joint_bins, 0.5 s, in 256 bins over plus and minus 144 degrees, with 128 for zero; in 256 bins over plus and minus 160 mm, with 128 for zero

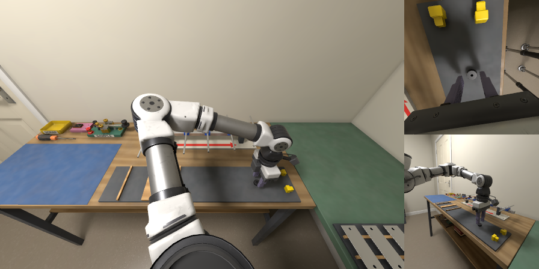R joints -27 108 97 124 78 75 -11, 570 -224 843, 0 0 -100, -99 -12 1, 38. Torso joints 568. Base. Head 0 42. Camera 254 0 1367, 74 0 -67, 0 -100 0

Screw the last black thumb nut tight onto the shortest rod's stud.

129 127 130 128 130 127 127 37 128 128 128 128 128 128
